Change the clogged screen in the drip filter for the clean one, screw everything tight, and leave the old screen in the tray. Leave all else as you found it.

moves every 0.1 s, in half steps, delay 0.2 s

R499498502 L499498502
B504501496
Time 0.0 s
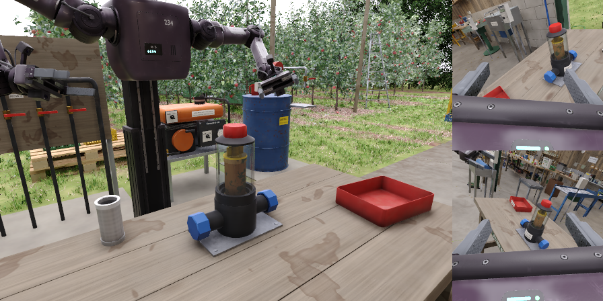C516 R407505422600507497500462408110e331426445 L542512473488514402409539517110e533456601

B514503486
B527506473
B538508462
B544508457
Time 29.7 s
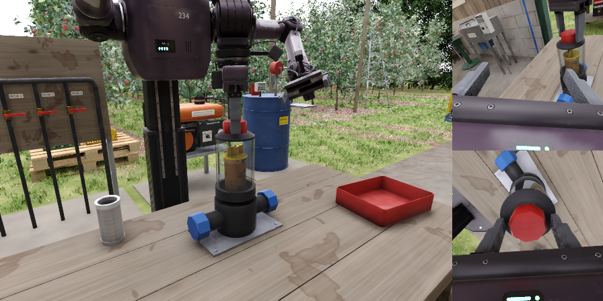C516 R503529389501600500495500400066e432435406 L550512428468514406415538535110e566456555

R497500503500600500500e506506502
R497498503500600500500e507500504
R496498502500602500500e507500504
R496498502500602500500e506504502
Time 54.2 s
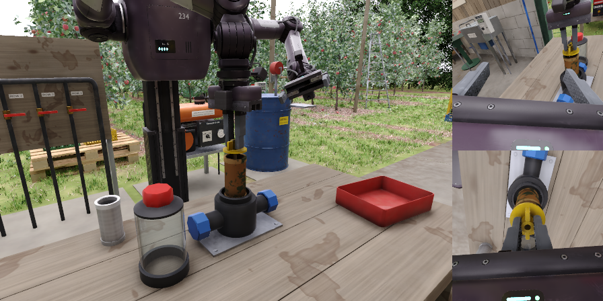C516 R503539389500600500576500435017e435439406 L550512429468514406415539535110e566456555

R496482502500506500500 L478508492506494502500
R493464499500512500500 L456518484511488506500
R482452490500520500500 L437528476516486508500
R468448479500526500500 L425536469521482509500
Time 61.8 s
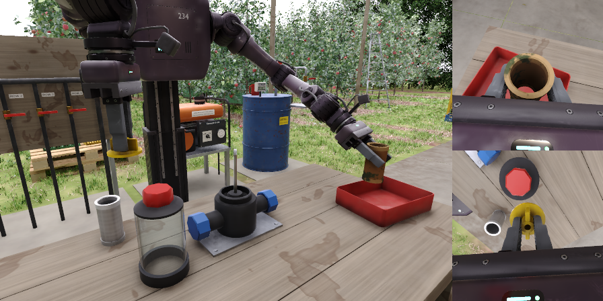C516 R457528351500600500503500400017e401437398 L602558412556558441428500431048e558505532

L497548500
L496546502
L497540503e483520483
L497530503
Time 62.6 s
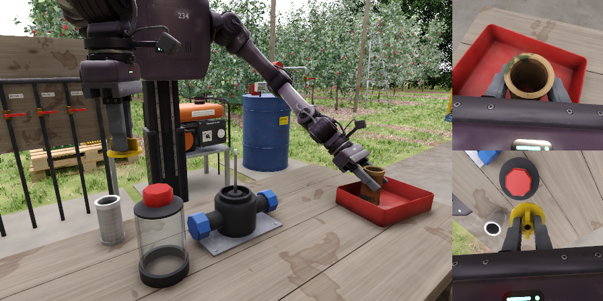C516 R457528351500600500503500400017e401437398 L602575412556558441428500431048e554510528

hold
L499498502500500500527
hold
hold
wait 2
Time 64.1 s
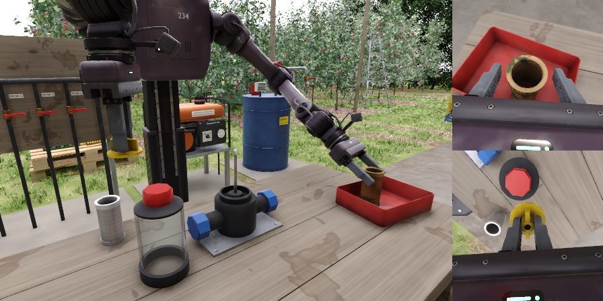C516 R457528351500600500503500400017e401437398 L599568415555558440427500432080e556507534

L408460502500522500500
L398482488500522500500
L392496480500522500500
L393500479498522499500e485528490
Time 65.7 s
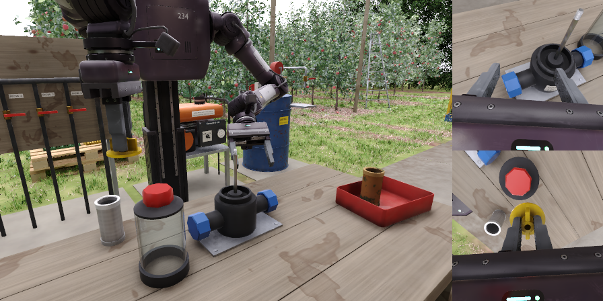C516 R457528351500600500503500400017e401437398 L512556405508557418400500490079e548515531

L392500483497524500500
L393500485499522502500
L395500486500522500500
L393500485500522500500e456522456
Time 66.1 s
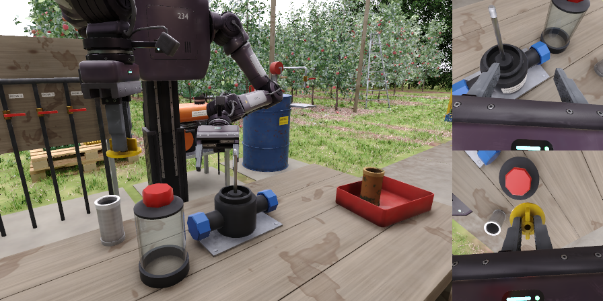C516 R457528351500600500503500400017e401437398 L489556400494556418400500508079e541521522

L393502485500522500500e452520455
L395500486500522500500e453514453
L398500486500522500500e454510452
L399504487499522502500e453508453
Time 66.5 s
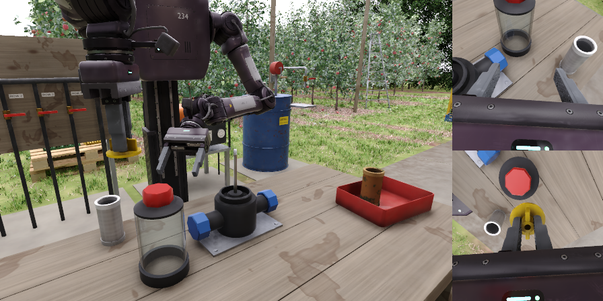C516 R457528351500600500503500400017e401437398 L465557396480556420403500524079e532526512

L411504489499520502500e456506459
L428504493500516500500e463502467
L454502496500510500500
L482500500
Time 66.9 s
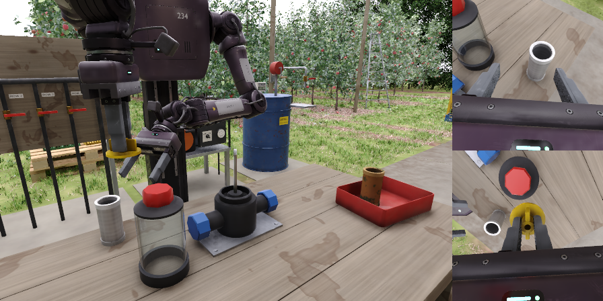C516 R456528351500600500503500400017e401437398 L443558392467556424408500540079e522528502

hold
hold
hold
hold
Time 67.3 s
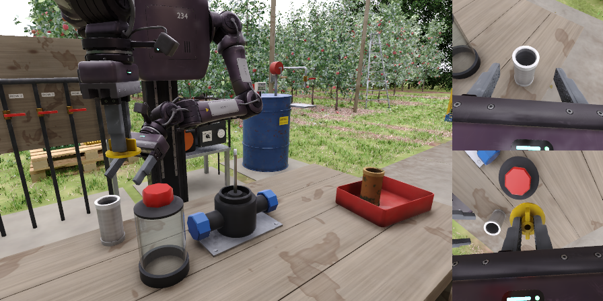C516 R456528351500600500503500400017e401437398 L436558391464556425410500544079e518528499

hold
L503500505
hold
hold
hold
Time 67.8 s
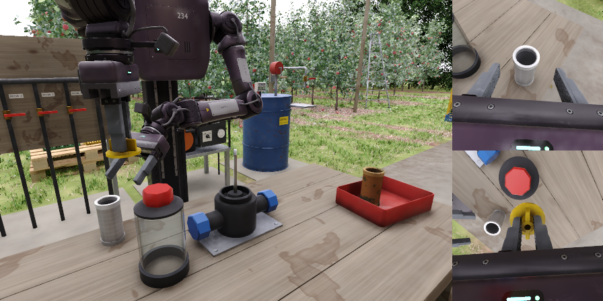C516 R456528351500600500503500400017e401437398 L437558392464556426410500544079e519528499

hold
L495516488
L489536473
L485546464
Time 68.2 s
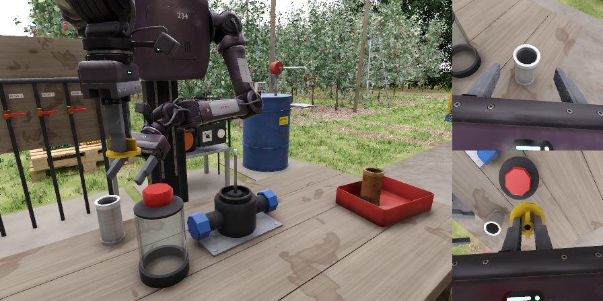C516 R456528351500600500503500400017e401437398 L437558392464556426410500544079e519528499

L481548461
L479546457e468484450
L479540457e467482449
L484528463e464486462
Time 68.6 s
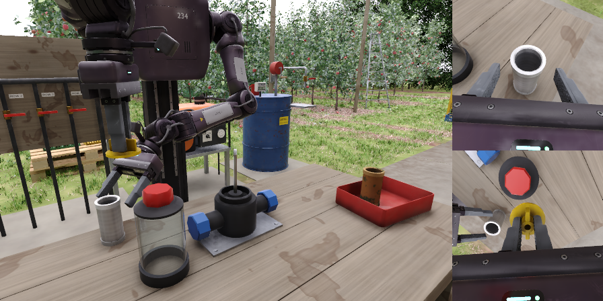C516 R456528351500600500503500400017e401437398 L433570382464556426410500544079e512527493

L488520477e469490475
L495508491
L500500500
hold
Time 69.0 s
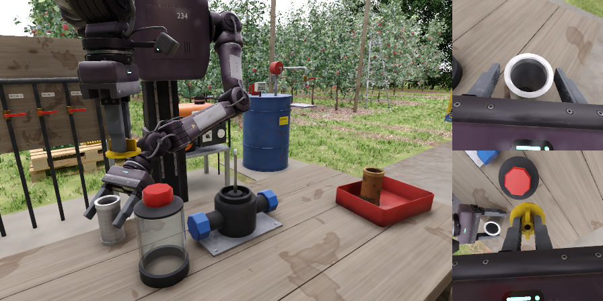C516 R456528351500600500503500400017e401437398 L429576375464556425410500544079e506524484

hold
L500498503500500500466
hold
hold
hold
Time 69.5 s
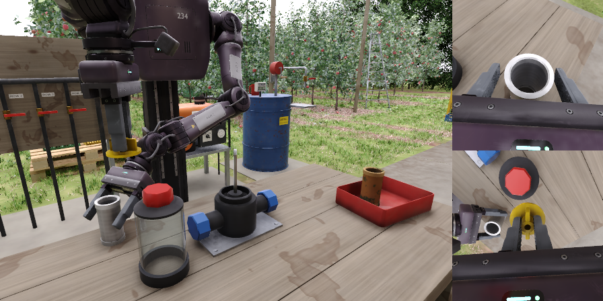C516 R456528351500600500503500400017e401437398 L429576375464556426410500544079e505524484

hold
hold
L502496501499498502500
L502478501499496502500
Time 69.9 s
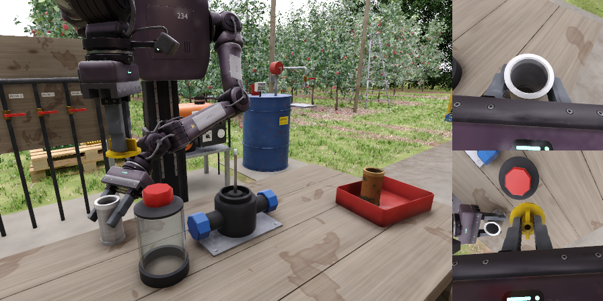C516 R456528351500600500503500400017e401437398 L429576375464556426410500544049e505524484

L502456501500494500500
L506430502500492500500
L515412504500488500500
L532406506500486500500
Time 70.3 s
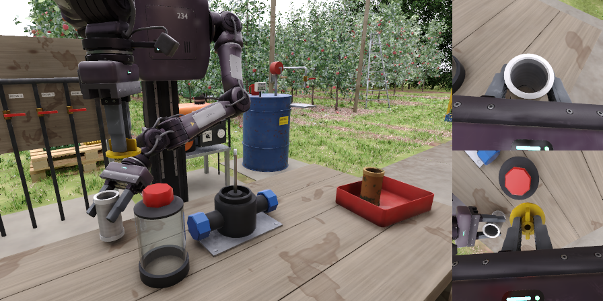C516 R456528351500600500503500400017e401437398 L429571374466556424409500541048e506524484

L549406507500486500500e526500509
L569418508500486500500e531502516
L580428509498486499500e539502519
L586434512498486499500e539502522
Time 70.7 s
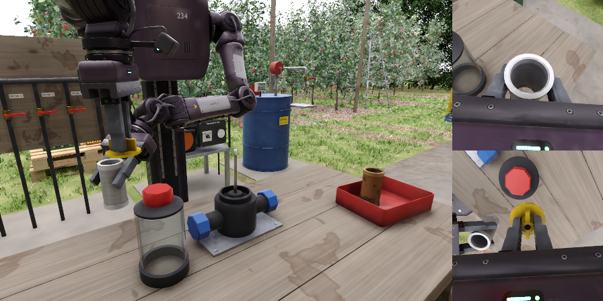C516 R456528351500600500503500400017e401437398 L436551375473556422405500532048e512524486

L591436513500486500500e535502524
L591438513500486500500e529502524
L589440511500484500500e519504524
L592442511500484500500e512506526
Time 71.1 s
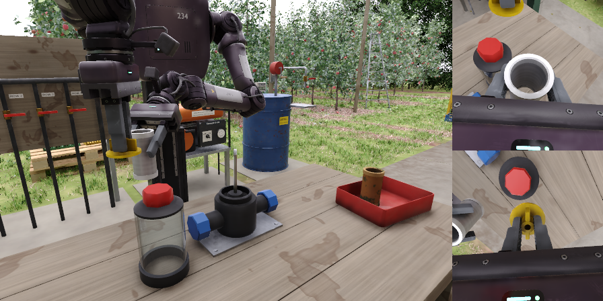C516 R457528351500600500503500400017e401437398 L455536377482556419402500522048e521524491

L596446512500486500500e505508528
L599458515500486500500e500512531
L602468514500486500500e496512530
L602482514500486500500e493512530
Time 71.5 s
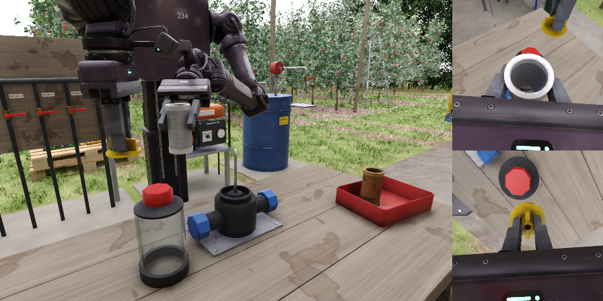C516 R456528351500600500503500400017e401437398 L473525379490556418401500512048e524525497

L595494514500486500500e497510529
L571512512500488500500e509504523
L543520507498492499500e517498520
L520516504e514496509
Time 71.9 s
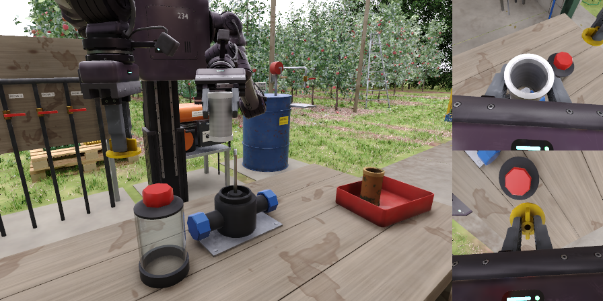C516 R457528351500600500503500400017e401437398 L498520383500556417400500500048e523528505

L506504502500498500500e503498500
Le499498494
hold
hold
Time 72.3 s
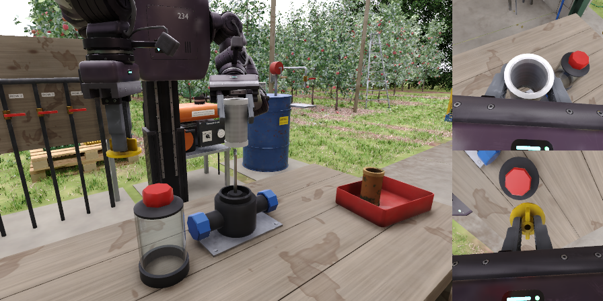C516 R457528351500600500503500400017e401437398 L504523383503556417400500496048e526528508

L499518502
L499538502
L500552503
L499558504e511498515
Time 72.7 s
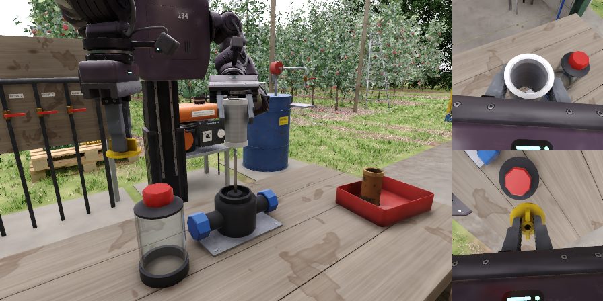C516 R456528351500600500503500400017e401437398 L503524383503556417400500496048e527527508

L497562503e505500512
L497562503e505498509
L500560503e504498508
L500556503e499502504
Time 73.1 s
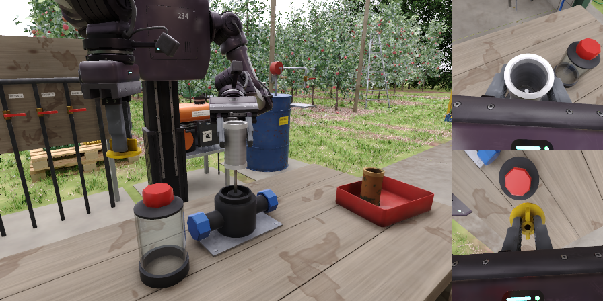C516 R457528351500600500503500400017e401437398 L503537383503556417400500496048e531526512

L500548503
L500540503
L500528503
L497520503
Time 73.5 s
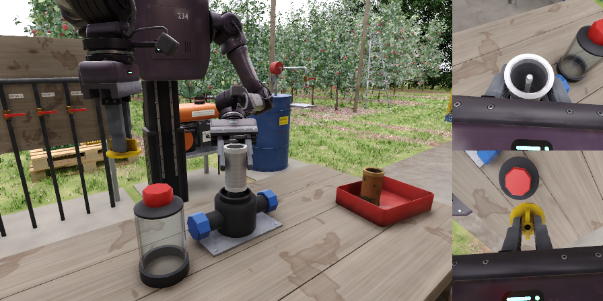C516 R457528351500600500503500400017e401437398 L503550383503556417400500496048e531526514

L500510503
hold
hold
L500500503500500500527
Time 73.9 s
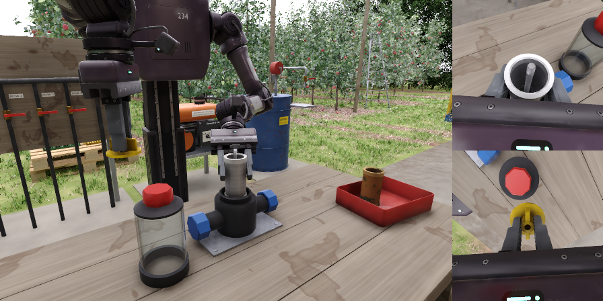C516 R457528351500600500503500400017e401437398 L503555383503556417400500496048e531526514

hold
hold
L500500503
hold
hold
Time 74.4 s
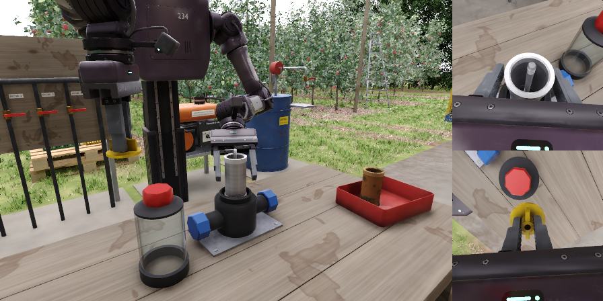C516 R457528351500600500503500400017e401437398 L503555383503556417400500496075e531526515

R511498512498504499500 L499490514
R530500527498510499500 L499474536
R548502545500518500500e530500501 L501460558
R565502559500524500500 L504450576e520490558
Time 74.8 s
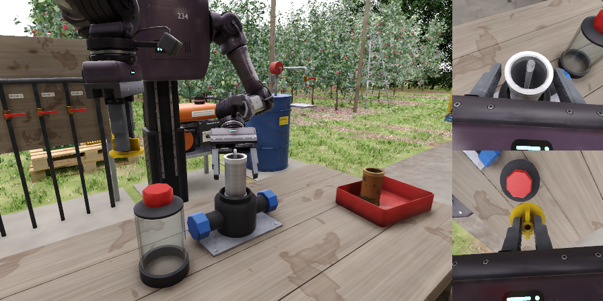C516 R458528352501600500500500400017e401437398 L503554385503556417400500496075e532526516

R576500565500526500500 L526450579500496500500e523484563
R579502568500528500500 L555460569500490500500e529476563
R577506567500528500500 L580472553500486500500e531472557
R579506565500528500500e564508511 L597482539500484500500e527470549
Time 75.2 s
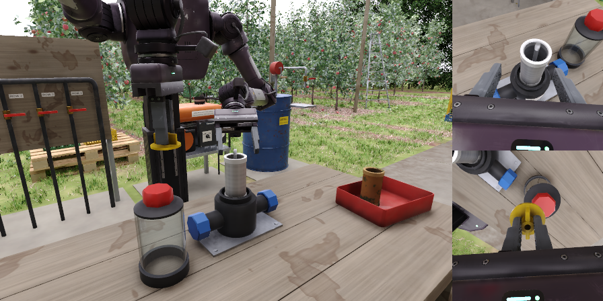C516 R473529365500600500482500402017e408437398 L507544401505556417400500494075e537524528

R579504565500528500500e567500516 L603488533500484500500e525470542
R576502565500530500500e567506519 L603488533500484500500e525468539
R570506560501528498500e563516518 L598488532500486500500e523468535
R560516553500524497500 L595488529500486500500e521468528
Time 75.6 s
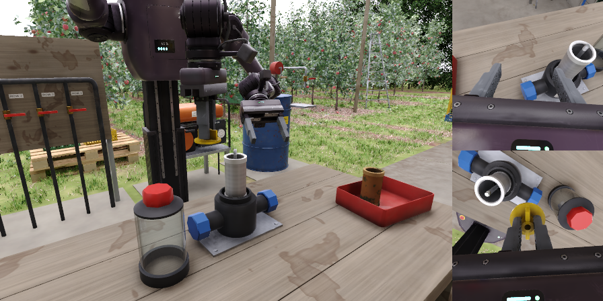C516 R489530378500600500464500407017e421439401 L526540409513556418401500484075e543516541

R541526539498520499500 L580490525500488500500e518474522
R517530520500514500500 L560494518501490498500
R502524504501508498500 L537494512
R497510500 L513494506498496499500
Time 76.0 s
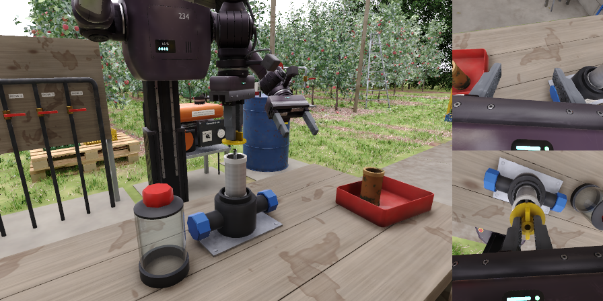C516 R503535390500600499445500416017e432443404 L549538416522556420404499473075e548509549

L499498502498498499500
hold
L499498502
hold
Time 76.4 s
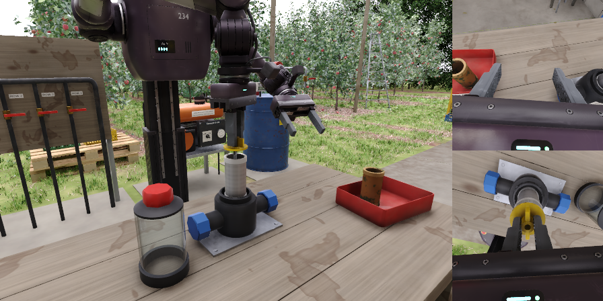C516 R503537390501600500443500418017e433445404 L552538417524556421404500471075e549507550

hold
R494498498 L496498499
hold
R494498501
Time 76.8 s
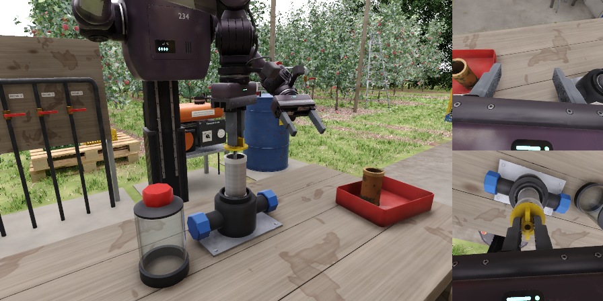C516 R503537390501600500443500418017e433445404 L552538417524556421404500470075e549507550

hold
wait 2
R496502502
R496506502
R497508500
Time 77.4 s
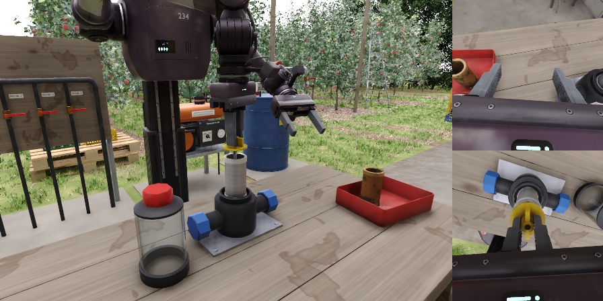C516 R503537389501600500443500418017e433445404 L552538417524556421404500470075e549507550

R497512500
R497514503
hold
hold
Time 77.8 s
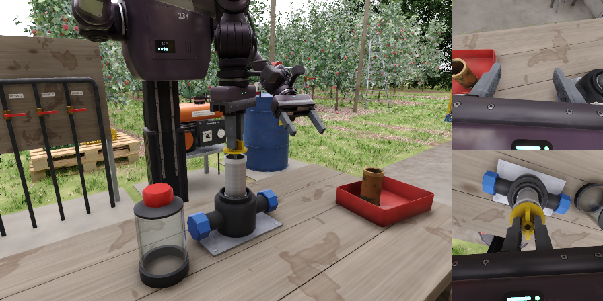C516 R503539389501600500443500418017e433446404 L552538417524556421404500471075e549507550

R497500500500546500500
R497500500500594500500e507514501
R497500500500608500500e506504502
R497500500500608500500e506504502
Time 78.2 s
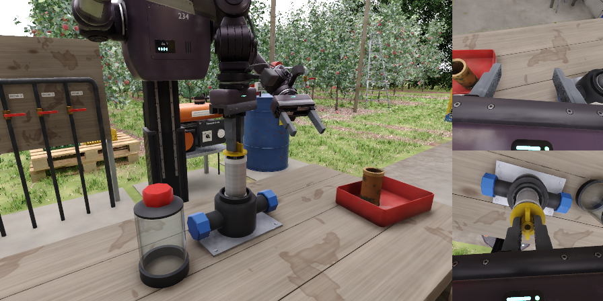C516 R503540389500600500432500426017e433448404 L552538417524556421404500471075e549507550

R497500500498610499500e506502502
R497500500498602499539e507500504
R497500500500562500500
R496500502500520500500
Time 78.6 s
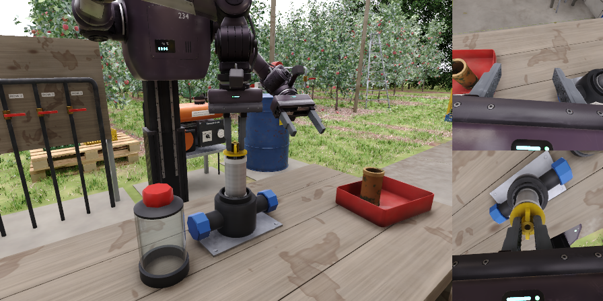C516 R503540389500600499400500501017e433448404 L552538417524556421404500471075e549507550

R496500502
hold
hold
R493498499
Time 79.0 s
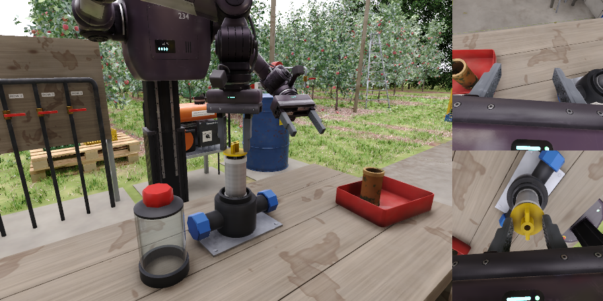C516 R503541389500600500404500529042e433448404 L552538417524556421404500471075e549507550

R477498487500496500500
R459496474500490500500
R449496476500486500500
R449498489500484500500
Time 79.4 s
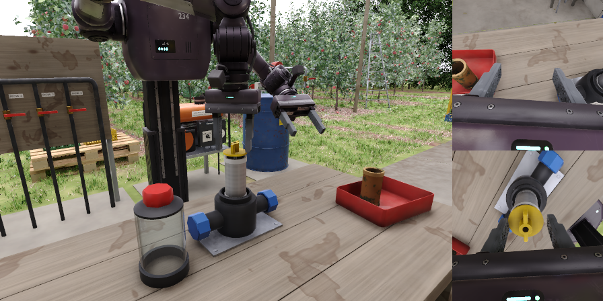C516 R501541388500600499404500527056e432448403 L552538417524556421404500471075e549507550

R455500510500484500500e466488490
R463500529500484500500
R480498543500484500500
R497498547502484501500
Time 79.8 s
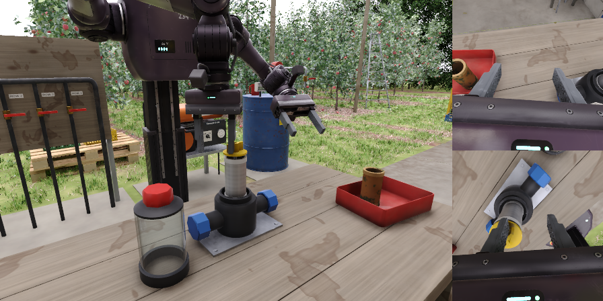C516 R493540385500600499402500517056e422445400 L552538416524556421404500471075e549507550

R517500542502484501500
R534500528500484500500
R542500506500482500500
R541500485500482500500
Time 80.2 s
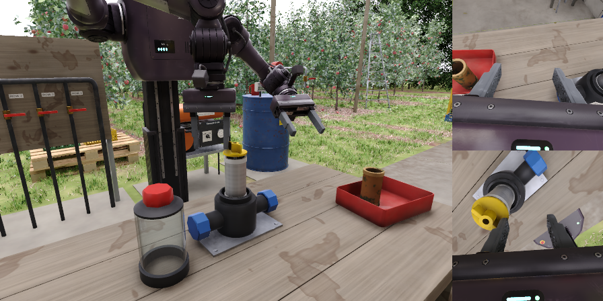C516 R491540394500600500400500504056e422444400 L552537417524556421404500471075e549507550

R531500463500484500500
R516498449500484500500
R496498445500484497500
R478498448500484497500
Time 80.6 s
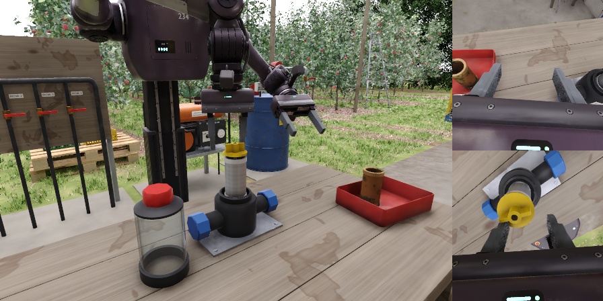C516 R499541392499600500400499490056e431445403 L552538417524556421404500470075e549507550

R461500465498486499500
R455500489497484500500
R454498511499484502500
R462498531500484500500e472484493
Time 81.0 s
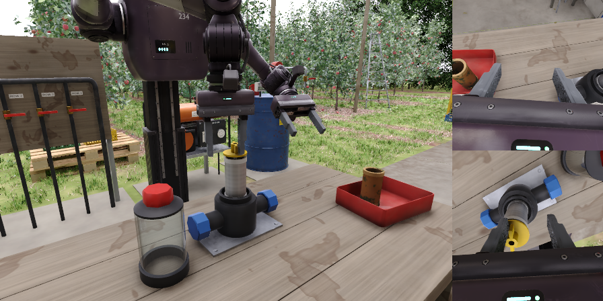C516 R497541381500600500402500478056e429445402 L552538416524556421404500470075e549507550

R479500545500484500500
R495500550500484500500
R517500540500484500500
R535498527500484500500
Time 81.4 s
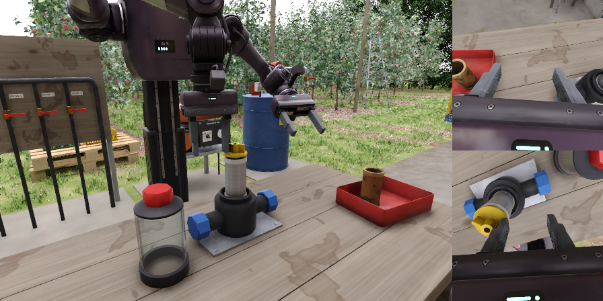C516 R490541386500600499406500466056e422441400 L552537416524556421404500471075e549507550

R543500504502484501500
R545500483501482498500
R536500462501482498500
R524498449500484500500
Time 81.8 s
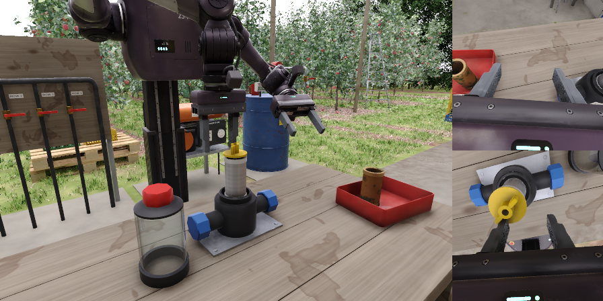C516 R495541392500600499410499456056e428441403 L552538417524556421404500471075e549507550

R502498447498486499500
R483500455498484499500
R465498471498484499500
R454498490500484500500
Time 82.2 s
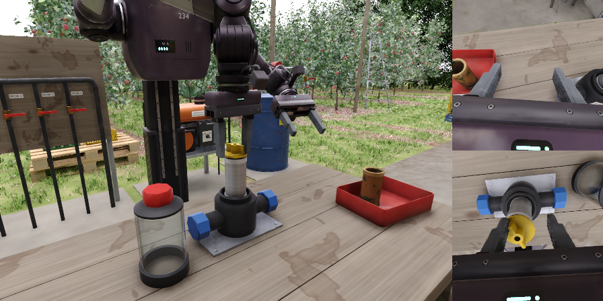C516 R502541382500600500418500443056e435443406 L552538417524556421404500470075e549507550

R450498513500484500500
R459498531500484500500
R477500543500484500500
R497500547500484500500
